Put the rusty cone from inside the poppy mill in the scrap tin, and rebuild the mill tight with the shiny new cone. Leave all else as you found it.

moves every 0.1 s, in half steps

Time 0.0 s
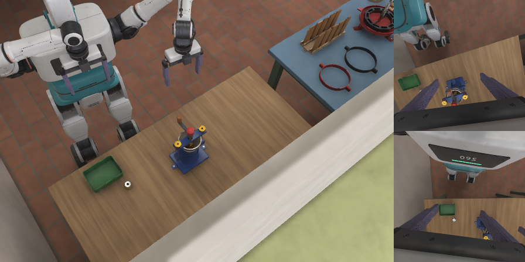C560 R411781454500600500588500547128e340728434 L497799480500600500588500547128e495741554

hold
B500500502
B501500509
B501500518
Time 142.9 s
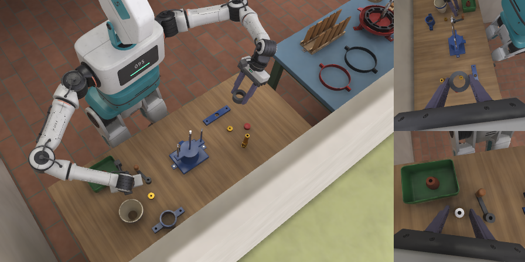C560 R439887397490594533596500529061e375799385 L557820471473594480440500580058e555775555

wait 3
R500500500500500500460
R500500500500500500460
R500500500500500500460
R500500500500500500460
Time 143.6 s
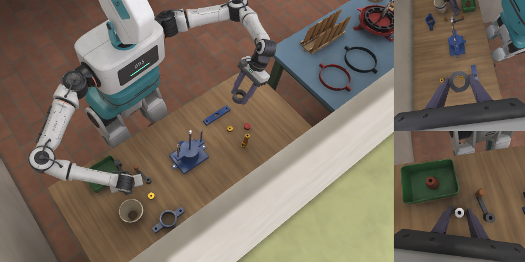C560 R439887396490594533596500529039e375799385 L557820471473594480440500580058e555775555

R500500500500500500461
hold
R500490500
R500474500
R511450506500506500500
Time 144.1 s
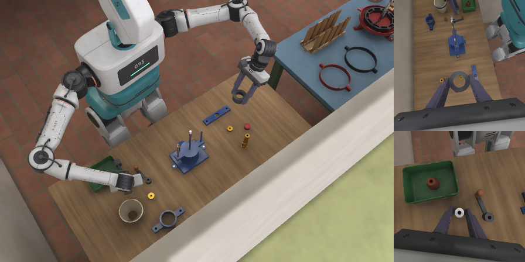C560 R439885396490594533596500529039e375798385 L557820471473594480440500580058e555775555

R530430518500516500500
R548420528500522500500e511474494
R561418535500528500500e525472491
R568422539501534501500
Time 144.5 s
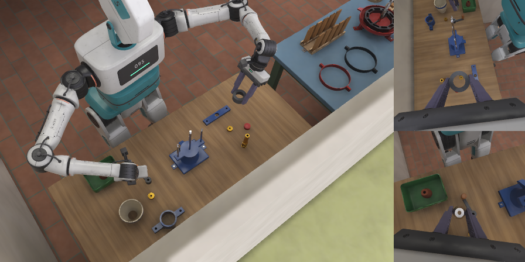C560 R449868402495594533599500513039e377793384 L557820471473594480440500580058e555774555

R571426539503536500500
R574426539501540499500
R574426539501542499500
R574428539500544500500
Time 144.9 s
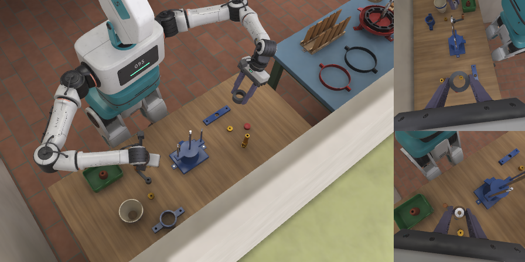C560 R465852411505594534599500483039e386789382 L557820471473594480440500580058e555774555

R574428539500544500500
R574428539501544499500e548464500
R574428539501544499500e548456503
R574428539500544500500
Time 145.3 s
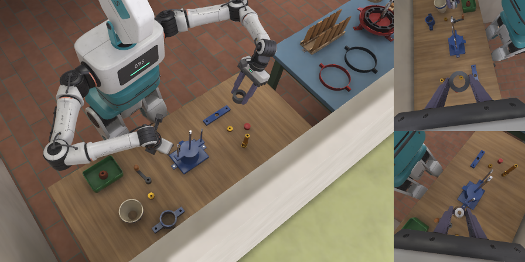C560 R481836419516594530587500452039e397781382 L557820471473594480440500580058e555774555

R574428539500542500500
R574432539501538499500
R575438541500534497500
R572456538499528499500
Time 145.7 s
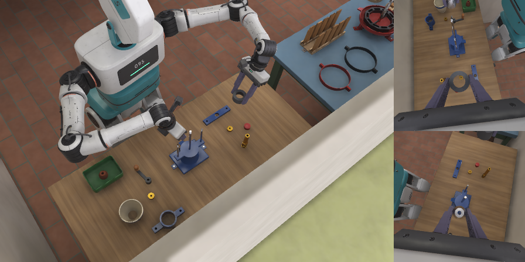C560 R495823427523594525572501430039e412771386 L557820471473594480440500580058e555774555

R561484532500522500500
R542508522501514499500
R520518511500508497500
R504518501 L500498500
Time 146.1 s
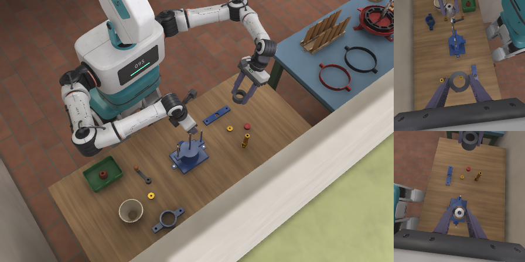C560 R507821434527594521561500420039e421769389 L557820471473594480440500580058e555774555

hold
hold
hold
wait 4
R500506503
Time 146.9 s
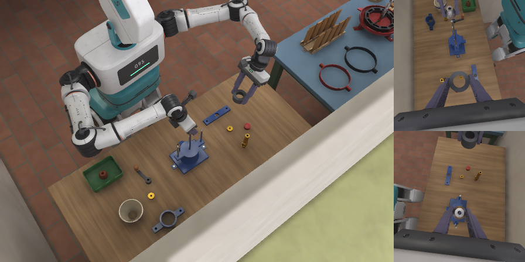C560 R507822433527594521560500420039e421769389 L557820471473594480440500580058e555774555

R500514503500502500500
R501516501
R500512500e500500500
R499510501e501498501
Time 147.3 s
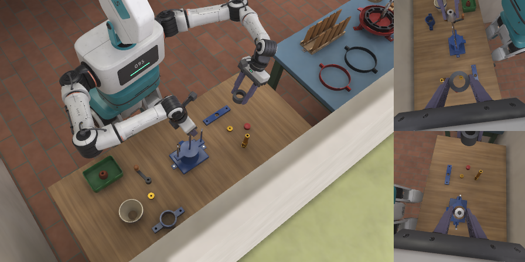C560 R508826434527594520560500420039e421770389 L557820471473594480440500580058e555774555

R500510500e499504499
Re500502500
hold
hold
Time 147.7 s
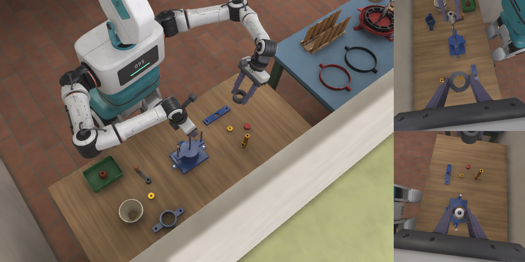C560 R508827434527594520560500420039e421771389 L557820471473594480440500580058e555775555

hold
R499516501
R499540501
R500568500
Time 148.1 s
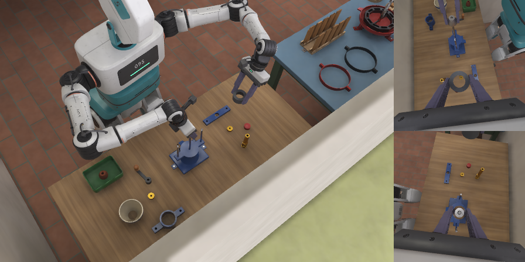C560 R508833434528594520560500420039e421773388 L557820471473594480440500580058e555775555

R499590499
R499600499
R500602500
R499594501
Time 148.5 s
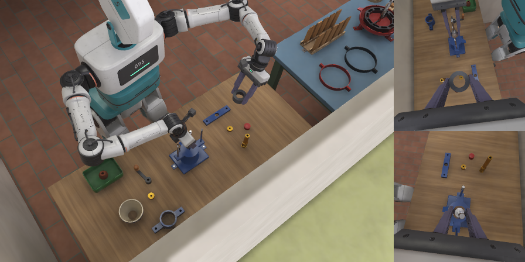C560 R508856434527594520560500420039e422783387 L557820471473594480440500580058e555775555

R499578501e507532501
R500552500
R500530500500500500523
R499512499
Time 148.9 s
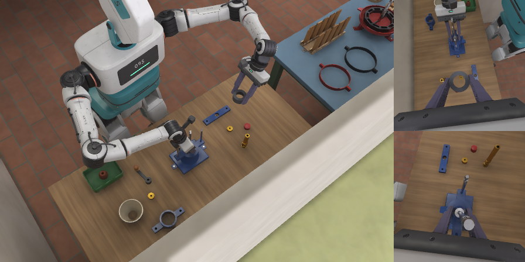C560 R508866434527594520560500420039e423789387 L557820471473594480440500580058e555774555

hold
hold
hold
hold
R500496500
